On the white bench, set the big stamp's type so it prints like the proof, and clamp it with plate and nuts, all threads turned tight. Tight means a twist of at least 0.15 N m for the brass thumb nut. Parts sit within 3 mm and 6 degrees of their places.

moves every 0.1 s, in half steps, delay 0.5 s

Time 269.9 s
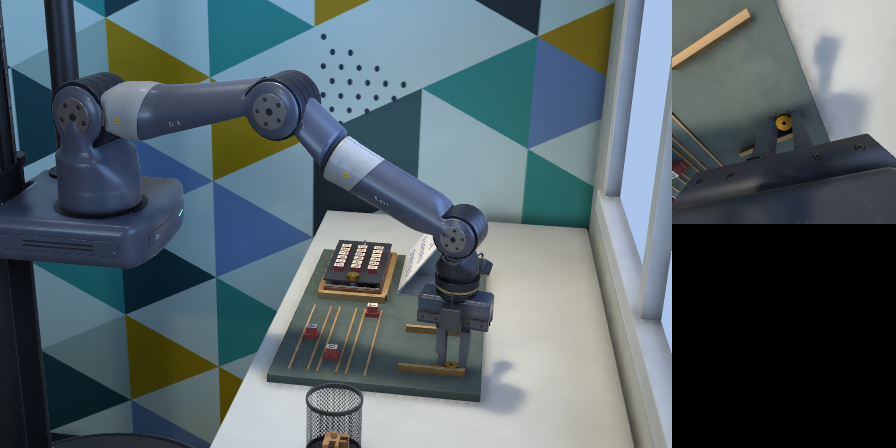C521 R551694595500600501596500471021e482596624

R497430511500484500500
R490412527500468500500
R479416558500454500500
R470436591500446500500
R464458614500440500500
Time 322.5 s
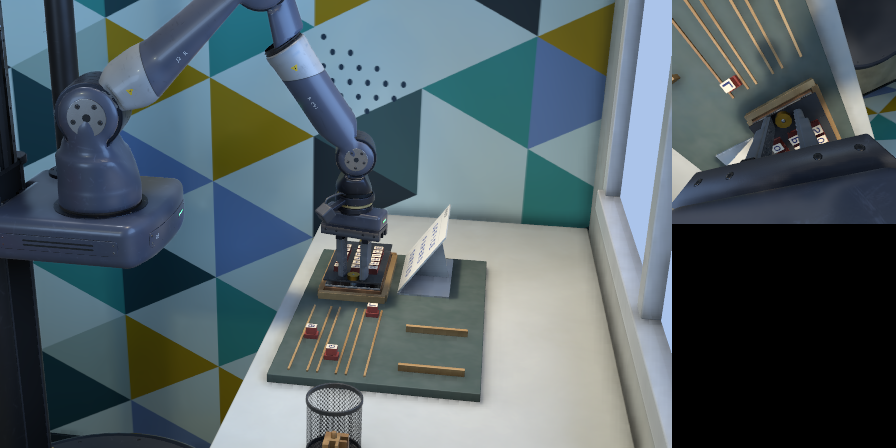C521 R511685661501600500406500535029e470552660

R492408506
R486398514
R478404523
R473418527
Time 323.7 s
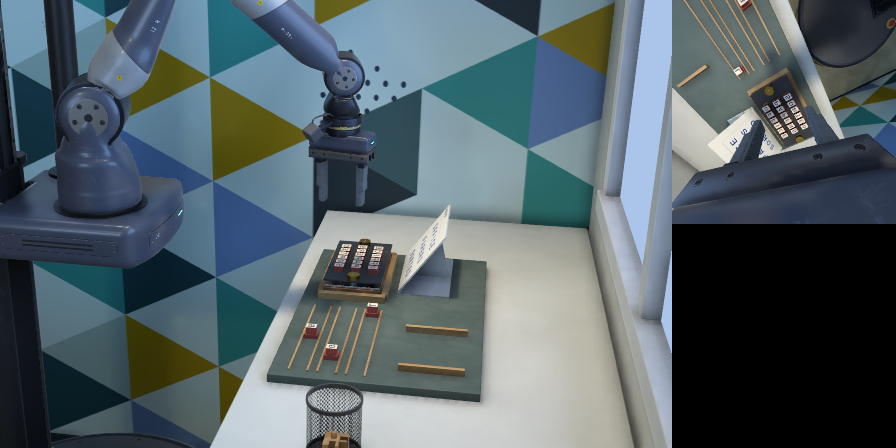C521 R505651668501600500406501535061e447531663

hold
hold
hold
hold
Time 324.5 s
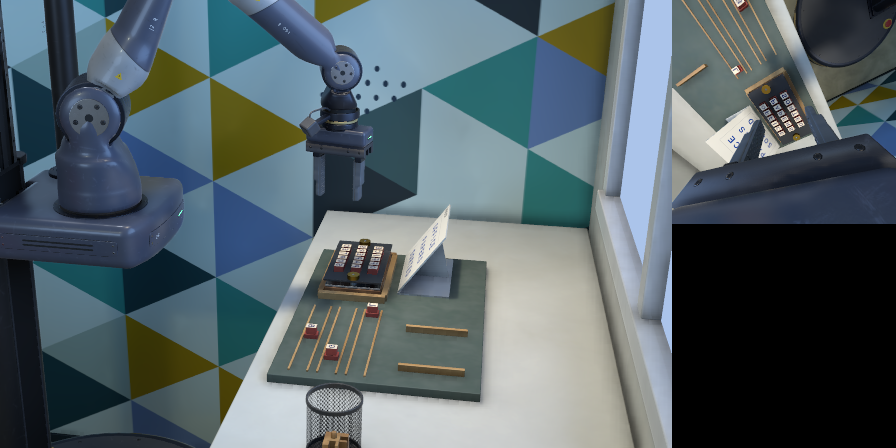C521 R504649669500600500406500535061e445530664

hold
hold
hold
hold
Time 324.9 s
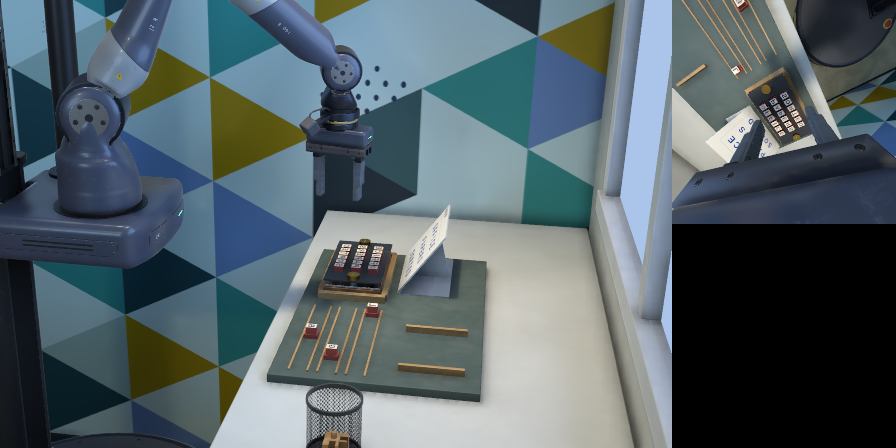C521 R504649669500600500406500535061e445530664

done
